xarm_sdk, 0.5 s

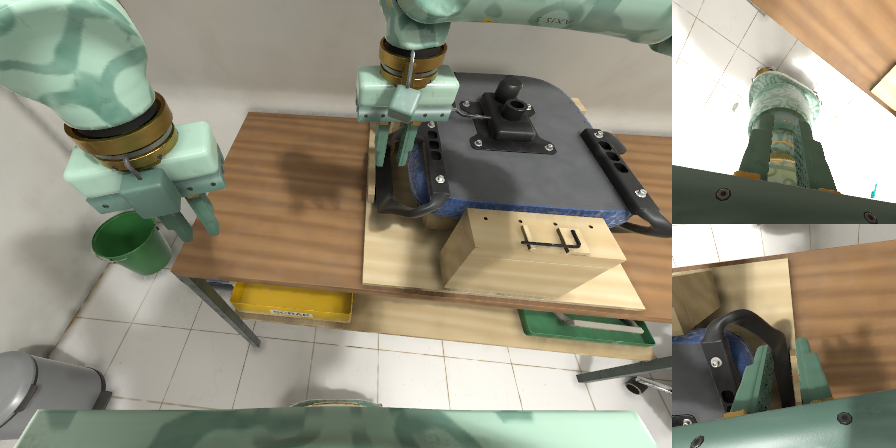R 455 -80 1109, 1 0 -100, -2 100 0, 22. L 321 166 1115, 0 -1 -100, 29 -96 1, 20. Base. Head 0 54. Camera 131 2 1387, 58 0 -81, 0 -100 0
right.set_servo_cartesian([454.7, -80.1, 1109.2, -179.7, 0.3, -179.1])
right.set_gripper_position(170)
left.set_servo_cartesian([321.1, 166.2, 1114.7, 179.7, 0.1, 16.7])
left.set_gripper_position(155)
base.move(0.0, 0.0, 0.0)
head.move(0.1, 54.3)

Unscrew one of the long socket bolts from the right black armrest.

right.set_servo_cartesian([456.6, -76.5, 1109.1, -179.8, 0.3, -179.1])
right.set_gripper_position(147)
left.set_servo_cartesian([317.9, 173.7, 1110.3, 180.0, -0.1, 17.2])
